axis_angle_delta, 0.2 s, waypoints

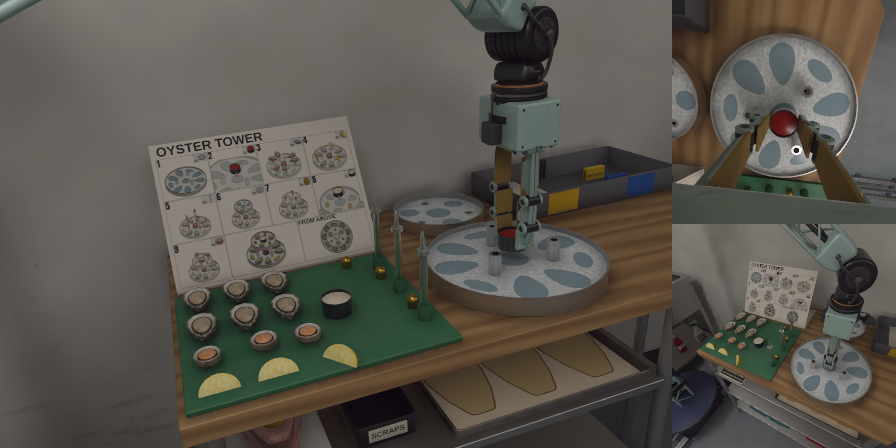R 957 316 86, 0 0 -100, 0 -100 0, 53. Base. Camera 399 -472 505, 25 89 -38, 95 -31 -9

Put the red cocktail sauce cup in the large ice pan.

position: 0.0 0.0 -0.3; rotation: -0.03 -0.93 -0.37 0.1; gripper: 4.9
base: 0.0 0.0 0.0
